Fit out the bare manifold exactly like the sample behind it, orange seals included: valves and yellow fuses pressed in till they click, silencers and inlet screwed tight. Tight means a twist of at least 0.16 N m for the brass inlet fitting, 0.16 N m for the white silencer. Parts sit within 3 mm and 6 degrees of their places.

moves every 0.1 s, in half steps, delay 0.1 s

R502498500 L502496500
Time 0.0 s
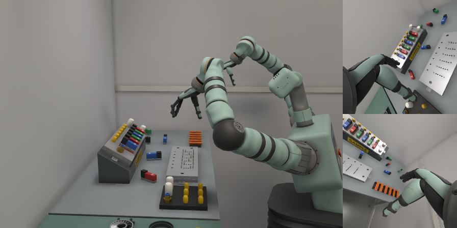C513 R562554652500600500409500541081t513490603i518589604m503590605e641544676 L514570552500600500591500459080t513510603i518411604m503410605e542568481

R500504500
R494516501500498500500
R485536506500494500500i500499500m500499500
R476558510500492500500
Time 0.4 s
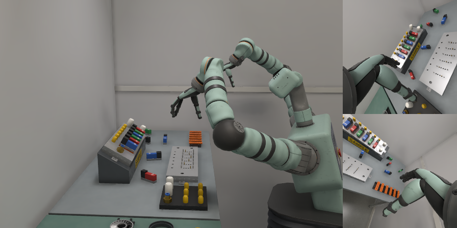C513 R561557652500600500408500540081t513490603i518589604m503590605e641545676 L514570552500600500591500459080t513510603i518411604m503410605e542568481

R468576512500490500500t500504501i500498501m500498500
R462588513500488502500t500501500i500500501m500499500
R460594514500488502500t500501500m500499500
R460596512498488500500t500500501i500499500m500499500 L504498499
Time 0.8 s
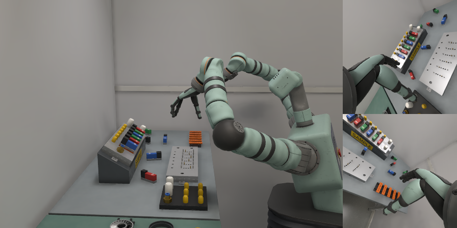C513 R552578655500600501405500532081t513492604i518587605m503588605e637554683 L514570552500600500591500459080t513510603i518411604m503410605e542568481

R458596512498486500500
R458596514500486502500m500499500
R460596514500488502500
R458596514500488500500e467536510
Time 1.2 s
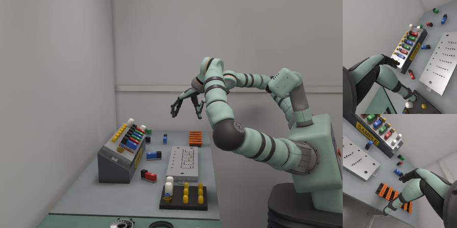C513 R543597658500600500403500523081t513492604i518583606m503587605e633560686 L514570552500600500591500459080t513510603i518411604m503410605e542568481

R460592514500488500500t500502501i500502499m500499500e464532504
R462586511500488502500t500507502i500499500m500497500
R467576510499490502500t500502501i500502499m500499500
R473560508499492502500t500498500i500504499
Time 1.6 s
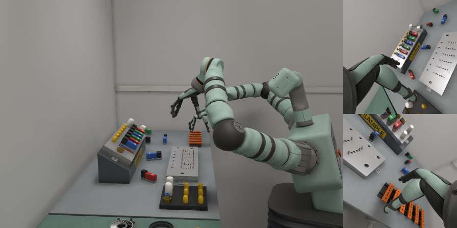C513 R534617661501600500401501514074t513496605i517581607m503585605e626568687 L514570552500600500591500459080t513510603i518411604m503410605e542568481

R483542508
R491526504500496502500
R494512501
hold
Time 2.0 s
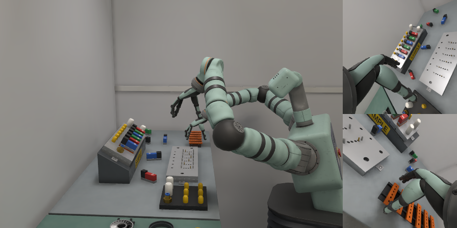C513 R530626662500600500401500510080t513493604i518585606m503586605e622573688 L514570552500600500591500459080t513510603i518411604m503410605e542568481

R502498500
hold
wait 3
R504492499
hold
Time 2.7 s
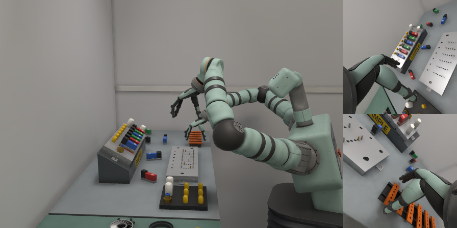C513 R530626662500600500401500510080t513493604i518585605m503586605e622573688 L514570552500600500591500459080t513510603i518411604m503410605e542568481

hold
hold
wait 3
R502508501502496500500
R503520503502494500500t500504500i500499500m500497500
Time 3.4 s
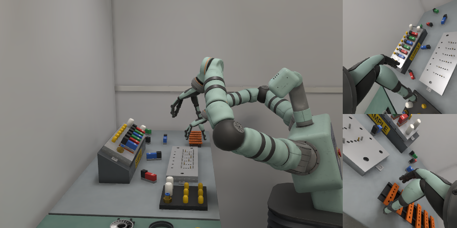C513 R530626662500600500401500510080t513493604i518585605m503586605e622573688 L514570552500600500591500459080t513510603i518411604m503410605e542568481

R503524503t500506500i500497500m500495500
R502522501500498500500m500495500
Rt500505500i500496500m500495500
Rt499505500i500496500m500495500
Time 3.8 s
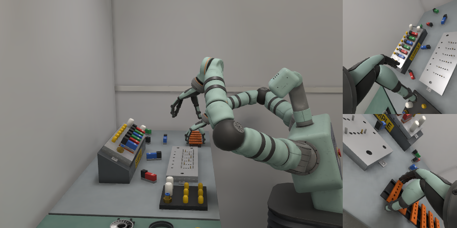C513 R530631663500600501400500507070t513499604i517582606m503581605e622575689 L514570552500600500591500459080t513510603i518411604m503410605e542568481

Rt499506500i500496500m500495500
R502498500t500501500i500497500m500500501
Rt500503500i501500500m500499500
Rt500510501i500496501m500497500
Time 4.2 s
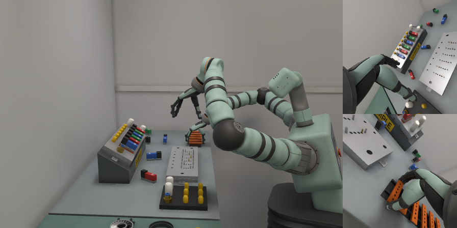C513 R530631663500600500400500507066t513501604i518579606m503579606e622576689 L514570552500600500591500459080t513510603i518411604m503410605e542568481

Rt501517500i500492501m500494499
Rt501518500i499489501m500493500
R504496499
R502486500
R501474496
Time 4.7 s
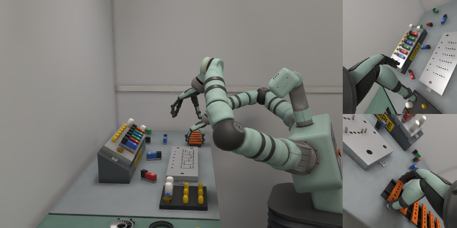C513 R530631663500600500400500507063t513503605i517578606m503579605e622575689 L514570552500600500591500459080t513510603i518411604m503410605e542568481

R497466478
R490462457
R482460434
R478462417
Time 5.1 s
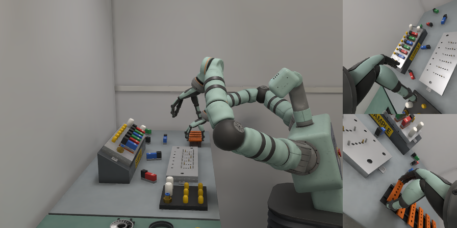C513 R529625658500600500400500507063t513503605i517578606m503579606e620573687 L514570552500600500591500459080t513510603i518411604m503410605e542568481

R478474407
R477486403
R476496409
R478504417
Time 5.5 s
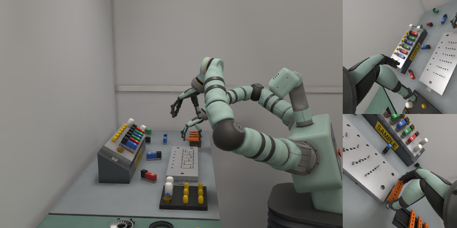C513 R523620636500600501400500507063t513503605i517578606m503579606e606568676 L514570552500600500591500459080t513510603i518411604m503410605e542568481

R484510434
R490514449
R495512468
R498510482
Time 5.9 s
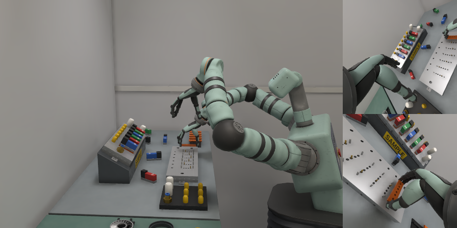C513 R519623622500600501400500507063t513503605i517578606m503579606e598569669 L514570552500600500591500459080t513510603i518411604m503410605e542568481

hold
hold
hold
Rt500517499m500493499
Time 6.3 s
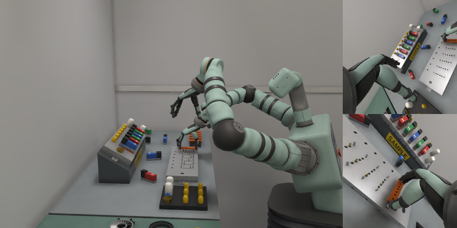C513 R519624621500600501400500507063t513503605i517578606m503579606e598569669 L514570552500600500591500459080t513510603i518411604m503410605e542568481

hold
hold
hold
hold
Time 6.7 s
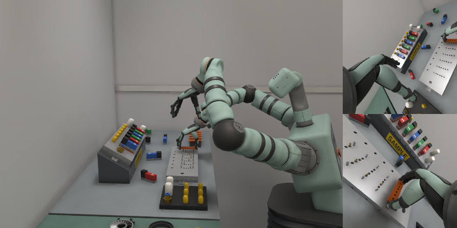C513 R519624621500600501400500507063t513503604i517578606m503579605e598569669 L514570552500600500591500459080t513510603i518411604m503410605e542568481

R504502499500498502500
R504506501
R502506501
R502504501
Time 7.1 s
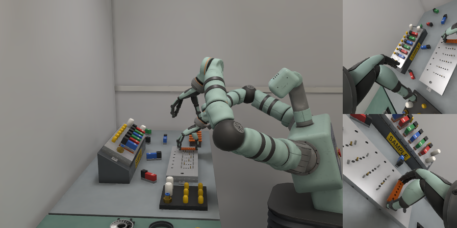C513 R519625621499600501400499506063t513503604i517578606m503579605e598570669 L514570552500600500591500459080t513510603i518411604m503410605e542568481

hold
hold
hold
R504502499
R504508499t499513500i500493500m501495500
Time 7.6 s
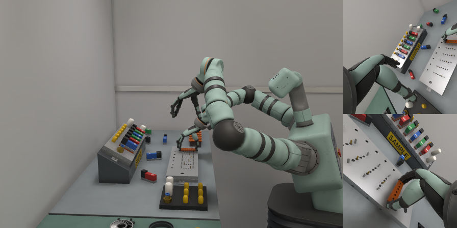C513 R519627621499600501400499506063t513503604i517578606m503578605e597570669 L514570552500600500591500459080t513510603i518411604m503410605e542568481

Rt500504500i500497500m500498500
R502500501500498500500t500499500i500501500m500501500
Rt500499500i500501500m500501500
Rt500499500i500502500m500502500
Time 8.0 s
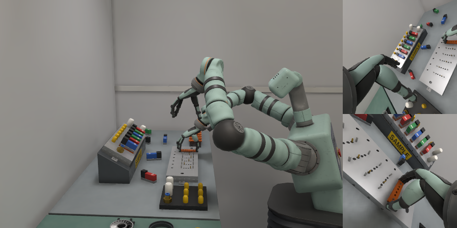C513 R519628621499600501400499506067t513501604i517580606m503580605e597571669 L514570552500600500591500459080t513510603i518411604m503410605e542568481

Rt500498500i500503500m500503500
R502496501t500493500i500506500m500506500
R504488507t500492500i500506499m500508500
R507478519t500495500i500503500m500505500
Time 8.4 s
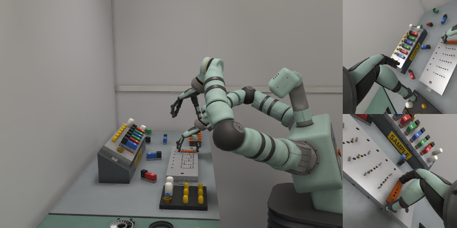C513 R519627621500600501400500505076t512496604i517585605m503584605e597571669 L514570552500600500591500459080t513510603i518411604m503410605e542568481

R514470542500502500500i500499500m500501500
R520466565i500499500
R523470587500502500500
R526480601m500499500
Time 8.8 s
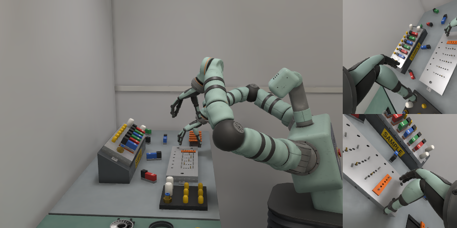C513 R522621632499600501400499506081t512493604i517585605m503586605e603569674 L514570552500600500591500459080t513510603i518411604m503410605e542568481

R527490605500504500500
R527498605
R526506599500504498500
R523514589
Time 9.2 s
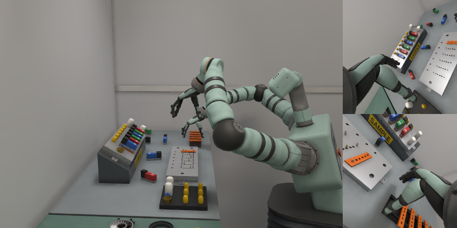C513 R528621658500600500400500509080t512493604i517585605m503586605e619572686 L514570552500600500591500459080t513510603i518411604m503410605e542568481

R517518572500502500500
R515520554
R511518537500502500500
R507512519
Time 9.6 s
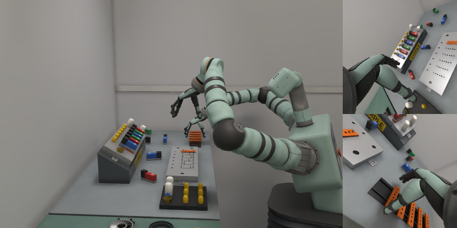C513 R530626671500600500401500510080t512493604i517585605m503586605e625575690 L514570552500600500591500459080t513510603i518411604m503410605e542568481

R504504507
hold
hold
hold
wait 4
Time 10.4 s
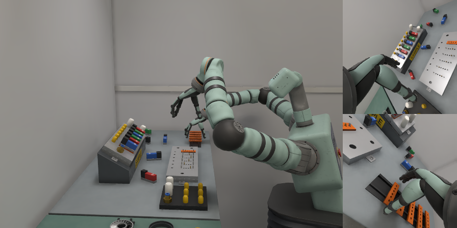C513 R531627672500600500401500511080t512493604i517585605m503586605e625575690 L514570552500600500591500459080t513510603i518411604m503410605e542568481

R502508500500496500500
R500518500502492501500t500503500i500496500m500497500
R500520502t500505500i500494500m500494500e494508501
R502518500500498500500t500505500i500494500e494504499
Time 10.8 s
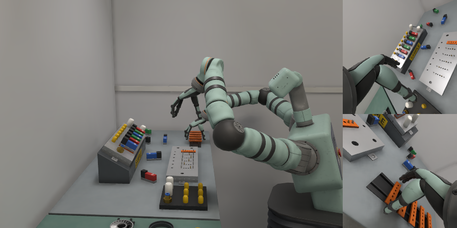C513 R530629672500600501400499507076t513495605i517583605m503584605e625577690 L514570552500600500591500459080t513510603i518411604m503410605e542568481

Rt500505500i500495500m500494500
R502500500t500505500i500494500m500494500
Rt500505500i500494500m500495500
Rt500501500i500499500m500499500
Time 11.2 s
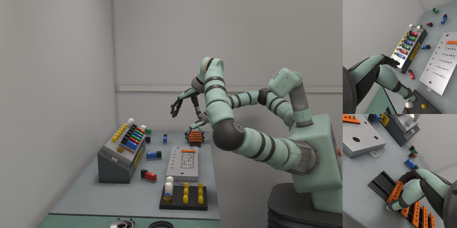C513 R530632672500600501400500507065t513499604i517576605m503577605e625577690 L514570552500600500591500459080t513510603i518411604m503410605e542568481

Rt500508501i500496501m500499500
Rt500515501i500492501m500497500
Rt501519500i500488500m500494500
hold
R504494499i500488500
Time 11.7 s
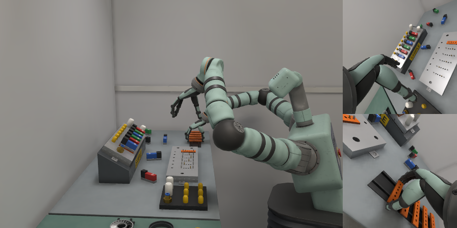C513 R530632672500600501400500507063t513501605i518576605m503577605e625577690 L514570552500600500591500459080t513510603i518411604m503410605e542568481

R503484497
R501474494
R496464474
R491458447
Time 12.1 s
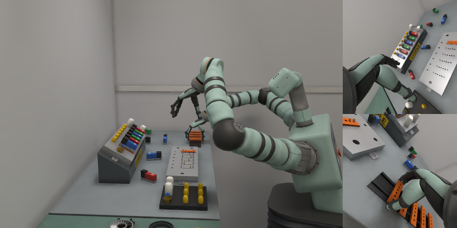C513 R530628671500600501400500507063t513501605i518576605m503577605e624575689 L514570552500600500591500459080t513510603i518411604m503410605e542568481

R485462421
R481466404
R481476394
R480486392
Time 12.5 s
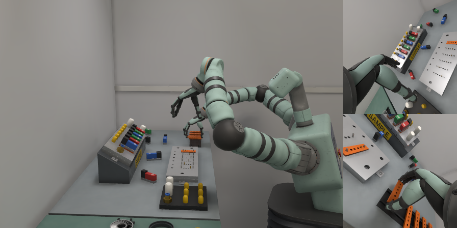C513 R527621656500600501400500507063t513501605i518576605m503577605e618571685 L514570552500600500591500459080t513510603i518411604m503410605e542568481

R480492392498500500500
R480496392
R481500395
R483504403
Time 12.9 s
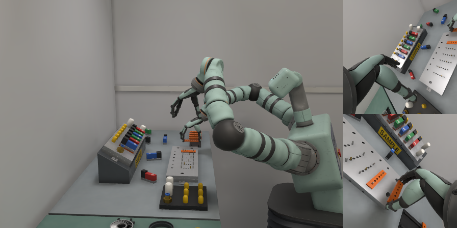C513 R522620632500600500400500507063t513501605i518576605m503577605e605568675 L514570552500600500591500459080t513510603i518411604m503410605e542568481

R487510421
R492512440
R495512460
R499510478
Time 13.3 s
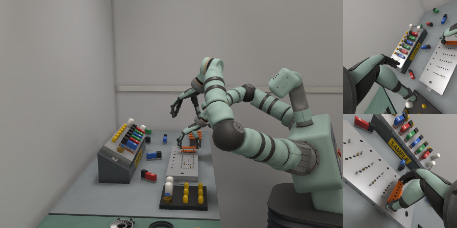C513 R519622614500600500400500507063t513501605i518576605m503577605e595568665 L514570552500600500591500459080t513510603i518411604m503410605e542568481

R502506491
hold
hold
hold
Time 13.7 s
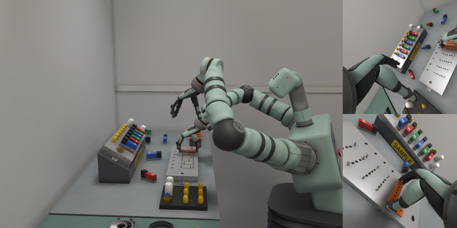C513 R518624611500600500400500507063t513501605i518576605m503577605e593569663 L514570552500600500591500459080t513510603i518411604m503410605e542568481

hold
R502496501
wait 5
R502500501506502499500
R500504500510504500500
R502506500508504500500
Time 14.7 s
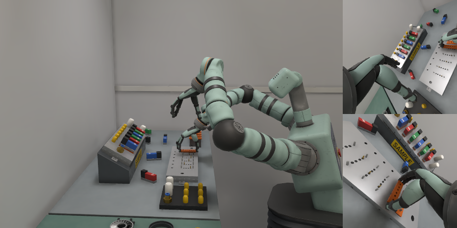C513 R518624611500600502400500507063t513501605i518576605m503577605e593568662 L514570552500600500591500459080t513510603i518411604m503410605e542568481

R502506500
R502504501
hold
hold
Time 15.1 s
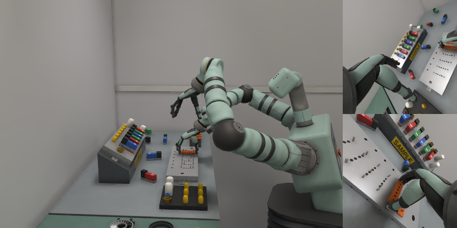C513 R518626611500600505400500509063t513501605i518576605m503577605e592568660 L514570552500600500591500459080t513510603i518411604m503410605e542568481

hold
R504502501
R504506501t501513500i499491500m500496500
R502504501t500504500i500497500m500498500
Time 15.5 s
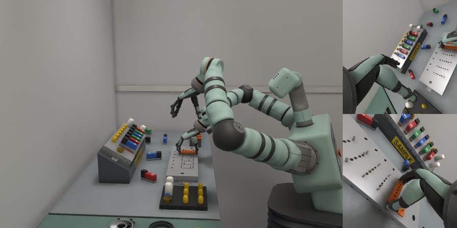C513 R518627611500600505400500509063t513501605i518576605m503577605e592568661 L514570552500600500591500459080t513510603i518411604m503410605e542568481

Rt500499500i500501500m500501500
R502498501500498500500t500499500
Rt500499500i500502500m500502500
Rt500498500i500502500m500503500
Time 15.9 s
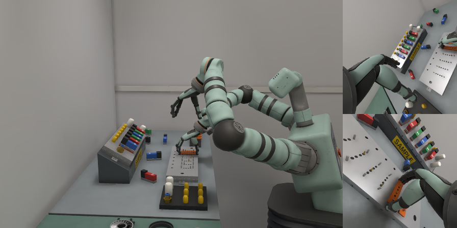C513 R518628611500600505400500508067t513499604i518578605m503578605e592569661 L514570552500600500591500459080t513510603i518411604m503410605e542568481

R502496501t500495500i500507500m500507500
R504488507t500494500i500508500m500509500
R506478517t500497500i500505500
R511470538t500499500m500502500
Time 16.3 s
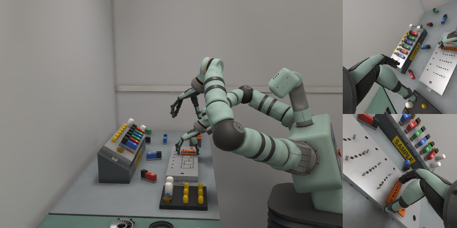C513 R518626612500600505400500508080t513493604i518586605m503586605e593568662 L514570552500600500591500459080t513510603i518411604m503410605e542568481

R517468562498500500500
R520472584498502500500m500499500
R521480598498502499500m500499500
R523488604
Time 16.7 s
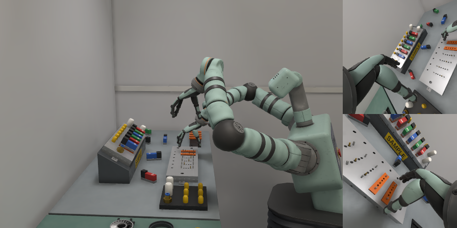C513 R521621627500600504400500509081t513493604i518586605m503586605e603567673 L514570552500600500591500459080t513510603i518411604m503410605e542568481

R521492604498500500500
R523494604498502500500
R523498604498502500500
R522500602498502500500
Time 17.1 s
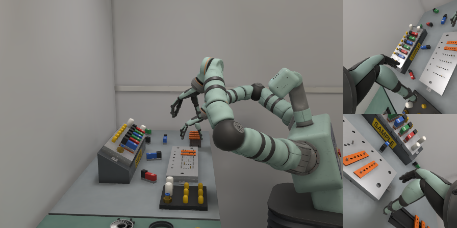C513 R525620647500600503400500509081t513493604i518586605m503586605e613569681 L514570552500600500591500459080t513510603i518411604m503410605e542568481

R522502602
R521508596
R518514586498502500500
R514518569
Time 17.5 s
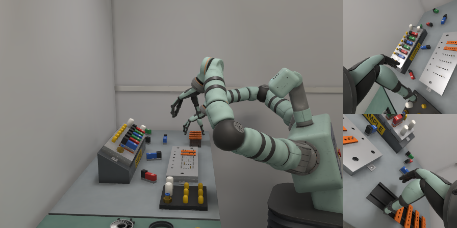C513 R529622672500600501401500510081t513493604i518586605m503586605e625574689 L514570552500600500591500459080t513510603i518411604m503410605e542568481

R512520551
R508516533
R506510517500500500500e496502499
R503502505
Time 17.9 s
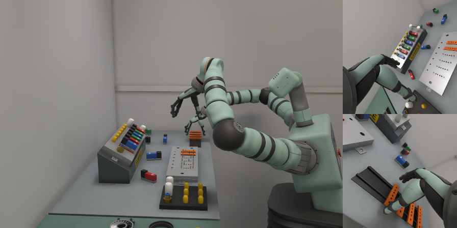C513 R531626682500600500401500511081t513493604i518586605m503586605e628576691 L514570552500600500591500459080t513510603i518411604m503410605e542568481

R502498500
hold
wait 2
R502496500
hold
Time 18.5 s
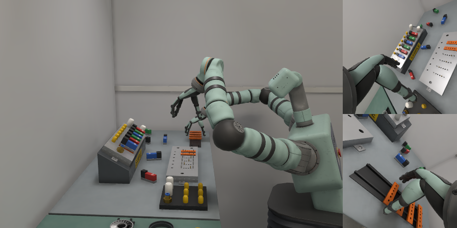C513 R531626682500600500401500511081t513493604i518586605m503586605e628576691 L514570552500600500591500459080t513510603i518411604m503410605e542568481

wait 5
R501498496
hold
hold
hold
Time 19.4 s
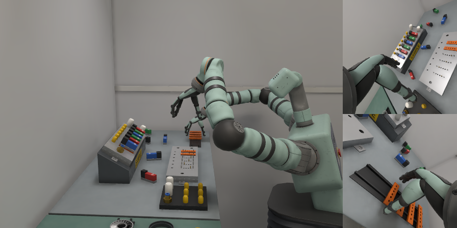C513 R531627682500600500401500510081t513493604i518586605m503586605e628576691 L514570552500600500591500459080t513510603i518411604m503410605e542568481

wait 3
R504506499500496500500
R504516501500494500500t500504500i500497500m500497500e494506499
R502518501500494502500t500506500i500495500m500495500e494504499
R502516500t500506500i500495500m500495500
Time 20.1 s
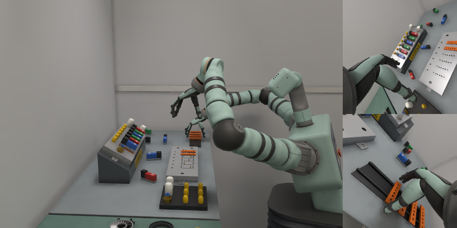C513 R531629682500600500400500508076t513495604i518583605m503584605e628576691 L514570552500600500591500459080t513510603i518411604m503410605e542568481

R501508498500500500500t500505500i500496500m500495500
Rt500505500i500495500m500495500
R502498500t500506500m500495500
Rt500501500i500501500m500499500
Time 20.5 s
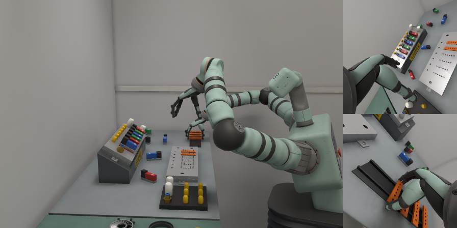C513 R531631682500600500400500507065t513500604i518578605m503578605e628577691 L514570552500600500591500459080t513510603i518411604m503410605e542568481

Rt500508500i500497500m500499500
Rt500514501i500492501m500496500
Rt500519500i500488501m500494500
hold
R501494498i499488500m500493500
R501486498e494488493
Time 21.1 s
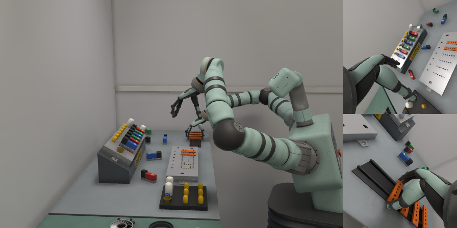C513 R531631682500600500400500507063t513502605i518578606m503579605e628577691 L514570552500600500591500459080t513510603i518411604m503410605e542568481

R503474495e493470487
R498464476e488468484
R494460450
R489460427
